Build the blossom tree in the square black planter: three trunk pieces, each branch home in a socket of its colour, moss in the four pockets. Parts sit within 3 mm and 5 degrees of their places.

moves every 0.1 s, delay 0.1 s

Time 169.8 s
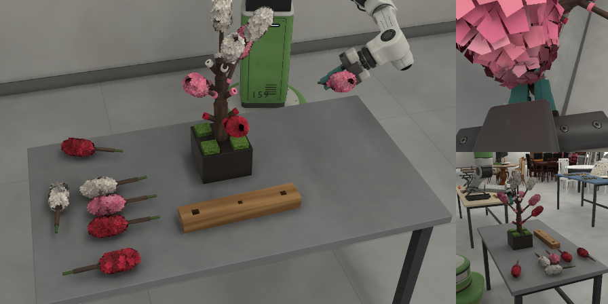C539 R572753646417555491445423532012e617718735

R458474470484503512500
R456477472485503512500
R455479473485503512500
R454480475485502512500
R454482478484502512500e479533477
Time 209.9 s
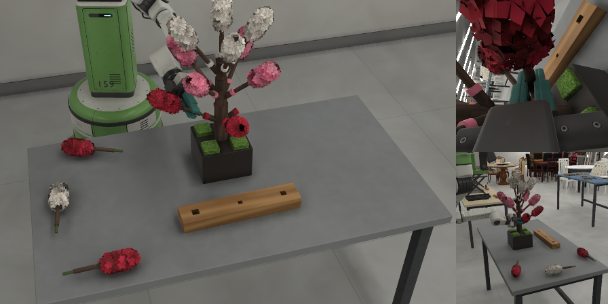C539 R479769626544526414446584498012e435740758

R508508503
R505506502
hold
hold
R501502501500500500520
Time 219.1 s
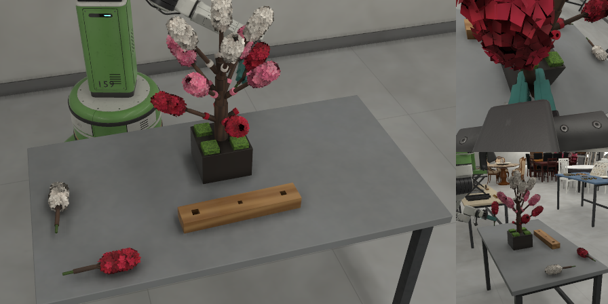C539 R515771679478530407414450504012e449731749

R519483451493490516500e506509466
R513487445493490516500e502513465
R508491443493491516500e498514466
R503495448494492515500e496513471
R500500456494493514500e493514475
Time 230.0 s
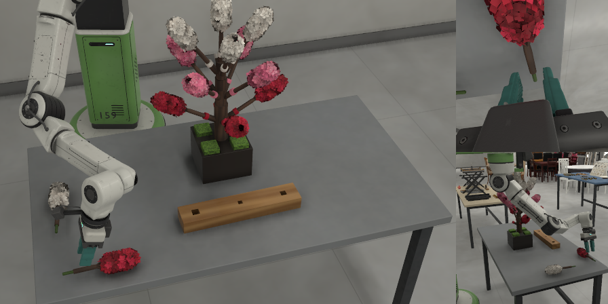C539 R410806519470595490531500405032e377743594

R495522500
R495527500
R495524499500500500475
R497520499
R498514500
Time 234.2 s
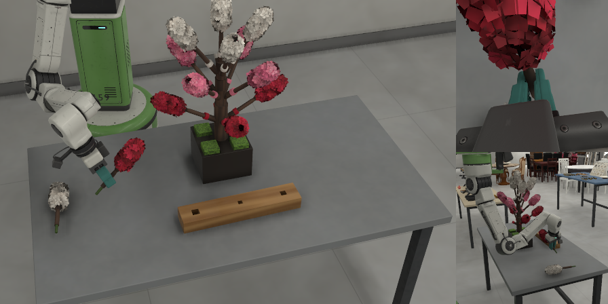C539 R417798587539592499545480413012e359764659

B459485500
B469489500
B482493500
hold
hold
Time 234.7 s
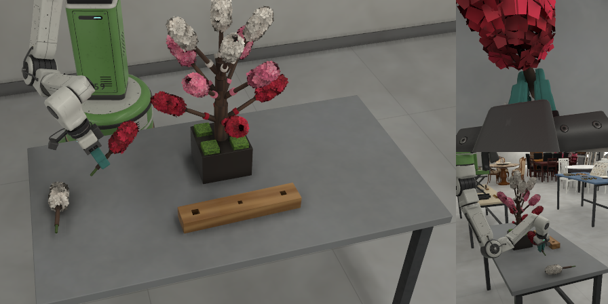C539 R411798604539592499545480413012e352764678

hold
hold
hold
R507498511500500495500
R515495523500499491500
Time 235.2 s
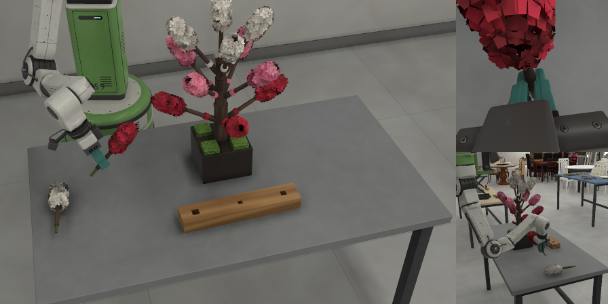C539 R411798604540592500545480413012e352764678

R523493533500498487500
R527491537499498485500e550517550
R529489537499498485500
R529488534498498486500e577504548
R531487535498498485500e573495546
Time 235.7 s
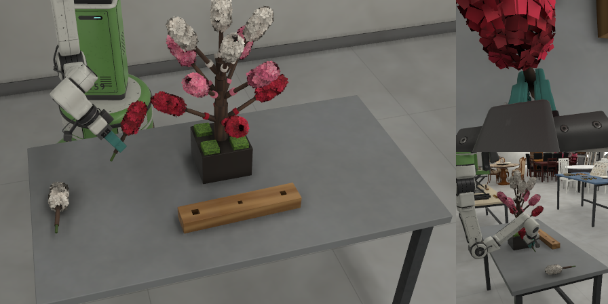C539 R424794620561579499541468414012e372772700

R536486540497498483500e567487548
R541483541496498482500e557482548
R544480539495498482500e547480546
R545477536494498482500e537478543
R546476533492498482500e530477541
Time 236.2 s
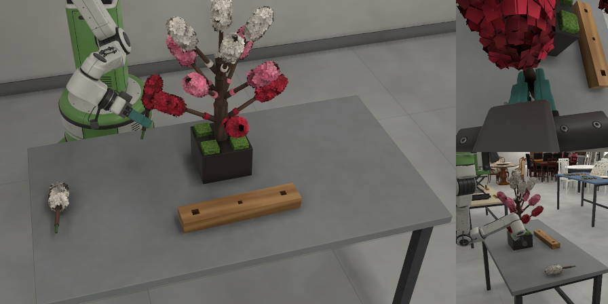C539 R444785640582557496530450419012e404765724

R547475530491498482500
R548475528490497482500
R547475525489497483500e520477529
R547476522488497484500e517479525
R546477520488497485500
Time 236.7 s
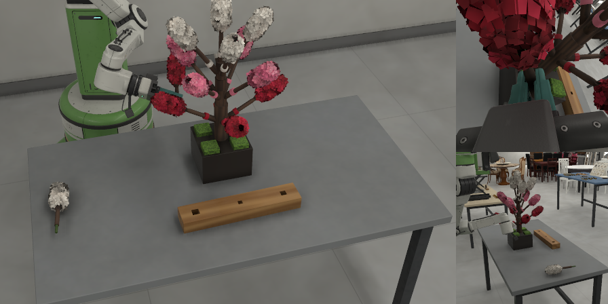C539 R469772655596527493515429431012e417753743

R544479518487497485500
R540483514489497488500
R537488510493498493500
R528494504496499497500
R517500498
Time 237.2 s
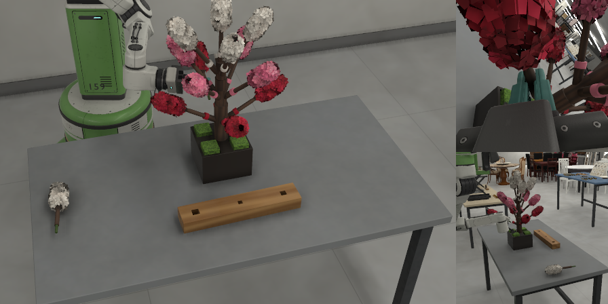C539 R490764662600506495502416445012e421748749

R507502496
R502502497
hold
hold
hold
R501501497
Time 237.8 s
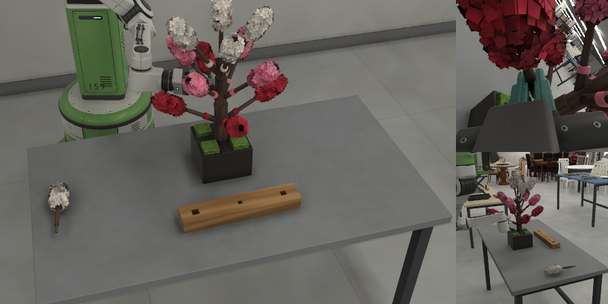C539 R493764661600506495502416446012e422748748

R502503494500501500500
R502505492
R502506492
hold
R500502497
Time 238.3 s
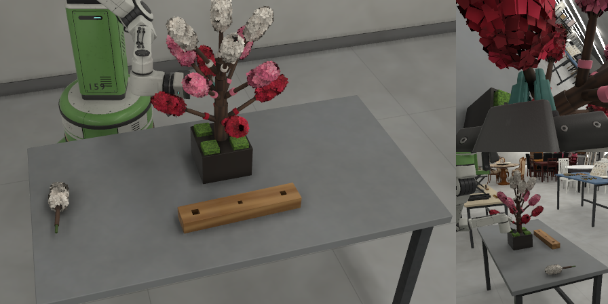C539 R494766658600506494502416446012e422749745

hold
hold
R501504495
R502506492
R502508490
R502508490501500501500
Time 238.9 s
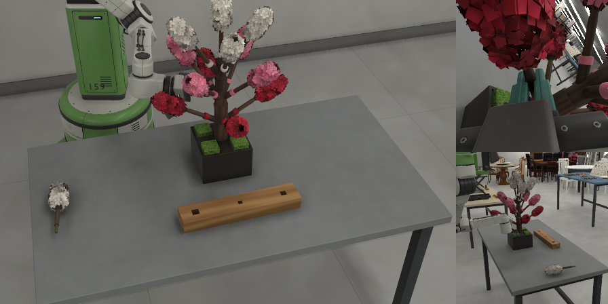C539 R495768656600505494501416447012e422750743

R502508490
R502507492
R501505495
R500504497
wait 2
R501506496
R501508495
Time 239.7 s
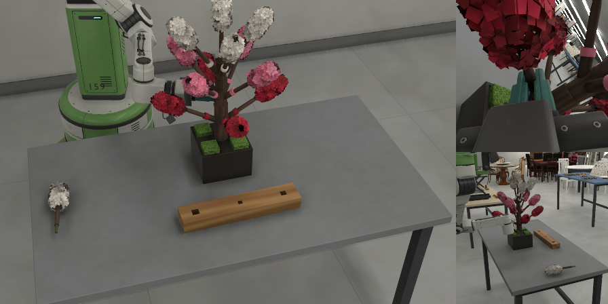C539 R495769653600505495502416446012e422751739

hold
hold
R501510494
R501511493
R501511493
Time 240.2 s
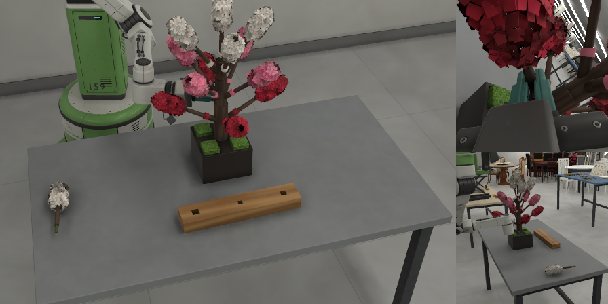C539 R496770653600504495501415447012e422752739

hold
hold
R500511494
R500511493
hold
hold
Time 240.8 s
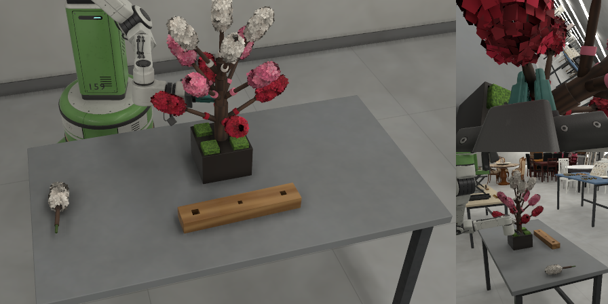C539 R496770653600503495501415447012e422752738

hold
R499505497501501503520e504497500
R499501500501501502500
R499500500
hold
R499499500500500501500
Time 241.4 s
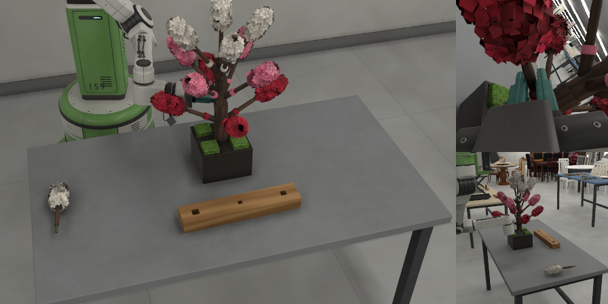C539 R496770652600505495501416446020e423751738

R500499501
hold
hold
hold
R488499501
R475499501
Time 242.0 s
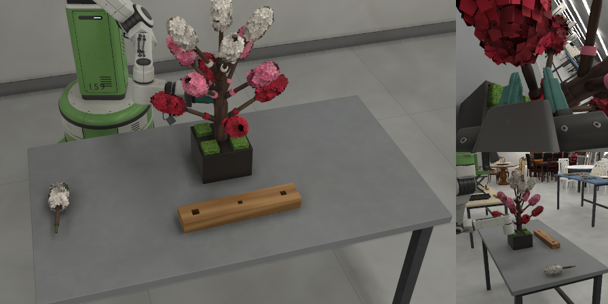C539 R496770653600505495502416446032e423751739

R463499500502501500500
R457500499505503500500
R456502497509507499500
R460505493513510499500
R464507490515512499500
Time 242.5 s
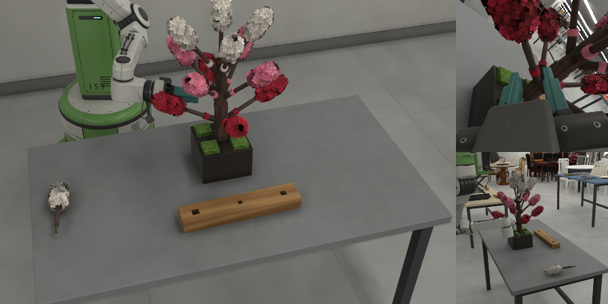C539 R477770652599506490499419441032e419752743

R466508487516513500500
R467509483516513500500
R466510480516513500500
R464511476516513501500
R463511473515513501500
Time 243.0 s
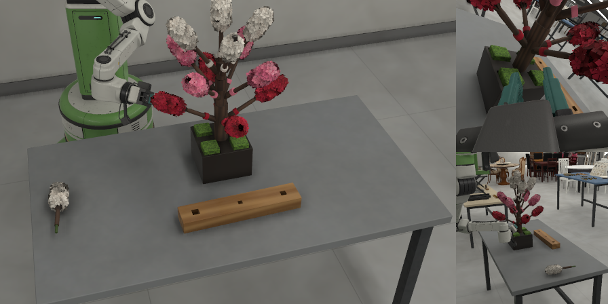C539 R459774645595511470483439423032e424748743

R461512468515513502500
R461512465515513502500
R460511462515513502500
R460511461515514502500
R459510458515514503500
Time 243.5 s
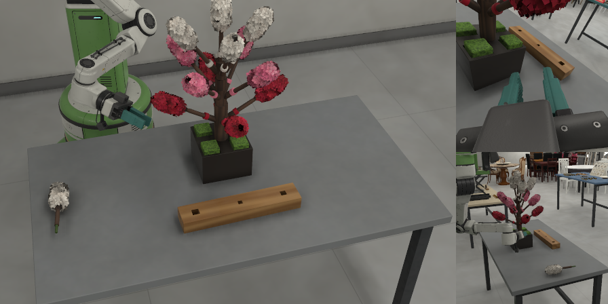C539 R439780628585524454465461415032e426751731

R459509457514514503500
R459508456514514503500
R460508456514514503500
R461508456514515504500
R462507457514515504500
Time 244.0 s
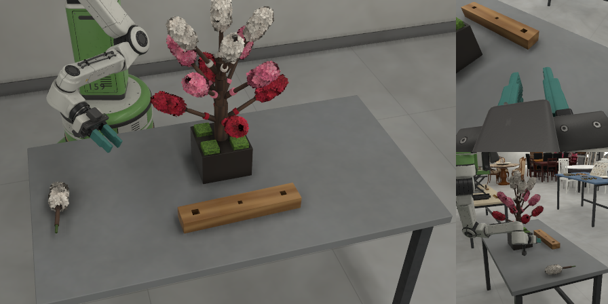C539 R418785605571542443445481418032e420758712

R463507459513515504500
R464507461513515504500
R468507464512516504500
R470508468512516504500
R473509471512516504500
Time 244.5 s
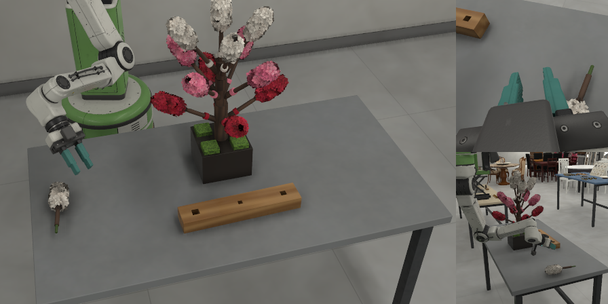C539 R399789585551561439426495433032e410762694

R475509474512516504500
R478509478511516504500
R481510482510517504500e512484474
R484512486510517504500
R487513489511517504500
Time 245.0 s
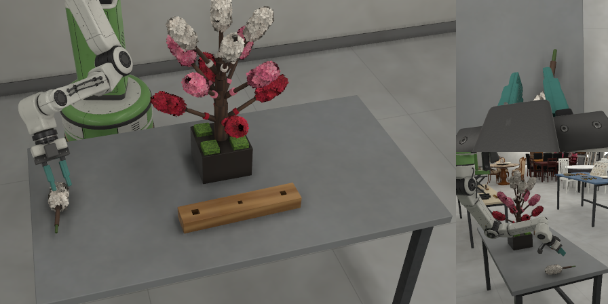C539 R386795572529576442410501457032e412756678

R490516491510516504500
R493517493508515504500
R496518495506510503500
R499516495503505501500
R499511497
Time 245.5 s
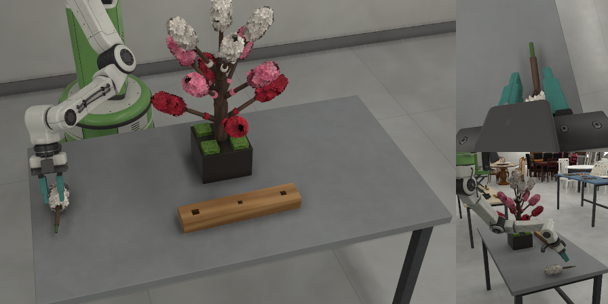C539 R381803568510586450402500482032e415751670

R500504500500501500500
hold
hold
hold
R501511497
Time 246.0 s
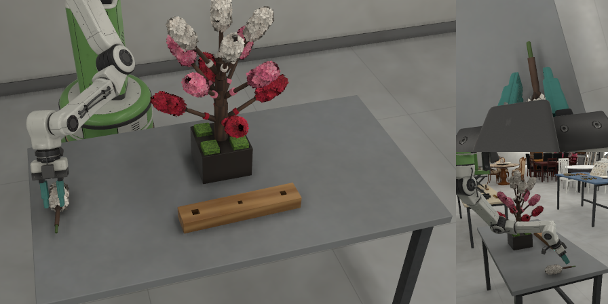C539 R381806567508587451401500484032e415751670

R501521494
R501526494e494500494
R501524494500500501475
R501519495
R500514497
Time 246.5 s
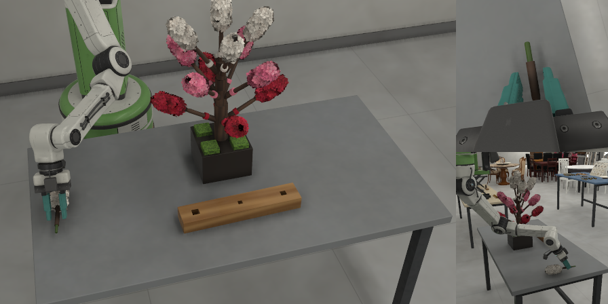C539 R381817564508587451401500484032e412751668

R501507498
hold
R500500500
hold
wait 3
R500490500
